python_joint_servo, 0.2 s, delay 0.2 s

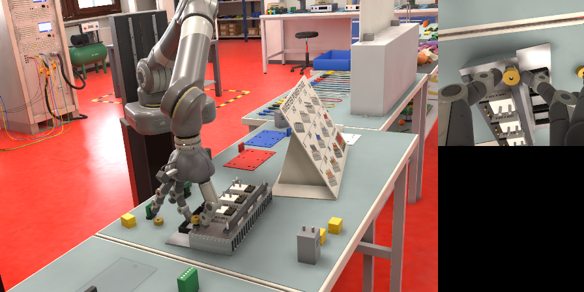R joints -12 52 -38 80 14 71 103, 693 -129 81, -1 0 -100, -91 -42 1, 27, tips 0 -26 175, 30 112 167, 0 24 178, -30 112 167. Torso joints 724. Base. Camera 1642 -448 606, -87 36 -34, 41 91 -8
arm.servo_j([-0.214, 0.905, -0.671, 1.391, 0.251, 1.244, 1.798])
arm.gripper.move(0.027)
arm.move_thumb(0.000, -0.026, 0.175)
arm.move_index(0.030, 0.112, 0.167)
arm.move_middle(0.000, 0.024, 0.178)
arm.move_ring(-0.030, 0.112, 0.167)
torso.move(0.724)
base.move(0.000, 0.000, 0.000)

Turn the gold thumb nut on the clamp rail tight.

arm.servo_j([-0.080, 0.835, -0.439, 1.403, 0.071, 1.156, 1.020])
arm.gripper.move(0.022)
arm.move_thumb(0.000, -0.023, 0.176)
arm.move_index(0.030, 0.125, 0.157)
arm.move_middle(0.000, 0.021, 0.179)
arm.move_ring(-0.030, 0.125, 0.157)
